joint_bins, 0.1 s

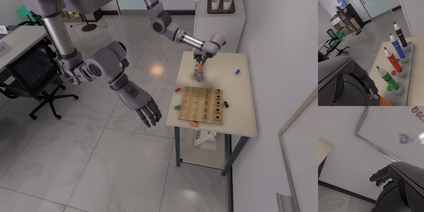R joints -11 4 136 2 -88 3, 380 -280 357, 0 0 -100, 100 0 0, 96, tips 15 -12 123, 26 105 124, 5 106 125, -16 106 122, -40 102 103. L joints 18 3 57 -15 -108 151, 379 370 134, -1 0 -100, 89 -46 0, 8, tips 15 -35 125, 21 -58 126, 5 -56 126, -11 -40 66, -27 -38 59. Torso joints 668. Base. Camera 658 -564 849, -38 51 -77, 87 49 -10

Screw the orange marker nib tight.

128 128 128 128 128 128 255 128 128 128 128 128 128 128 128 128 128 128 128 128 128 128 116 124 141 107 142 95 0 129 123 127 128 130 127 128 130 127 128 128 127 128 128 127 128 128 128 128
